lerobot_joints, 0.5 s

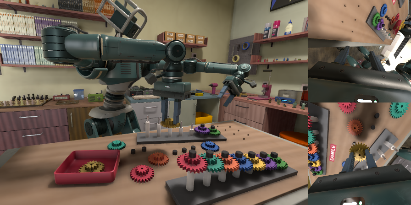R joints 93 48 -93 95 -87 89 -38, 489 -237 127, 0 1 -100, -100 8 1, 32. L joints 89 16 -103 18 141 -104 -25, 585 181 136, -33 -59 -74, -38 -64 67, 60. Torso joints 430. Base. Camera 697 -660 278, -53 82 -20, 84 55 2
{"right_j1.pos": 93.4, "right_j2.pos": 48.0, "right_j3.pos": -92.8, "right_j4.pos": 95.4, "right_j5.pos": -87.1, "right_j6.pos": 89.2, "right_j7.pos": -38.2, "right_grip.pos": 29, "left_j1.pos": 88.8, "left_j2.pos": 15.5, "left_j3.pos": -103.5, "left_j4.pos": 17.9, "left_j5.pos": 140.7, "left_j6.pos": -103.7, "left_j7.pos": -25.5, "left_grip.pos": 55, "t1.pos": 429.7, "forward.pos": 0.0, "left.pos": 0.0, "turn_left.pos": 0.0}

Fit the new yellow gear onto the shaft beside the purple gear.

{"right_j1.pos": 92.7, "right_j2.pos": 29.4, "right_j3.pos": -92.8, "right_j4.pos": 86.1, "right_j5.pos": -87.5, "right_j6.pos": 88.2, "right_j7.pos": -28.4, "right_grip.pos": 0, "left_j1.pos": 88.8, "left_j2.pos": 15.5, "left_j3.pos": -103.5, "left_j4.pos": 17.9, "left_j5.pos": 140.8, "left_j6.pos": -103.8, "left_j7.pos": -25.4, "left_grip.pos": 55, "t1.pos": 428.9, "forward.pos": 0.0, "left.pos": -0.2, "turn_left.pos": 0.0}
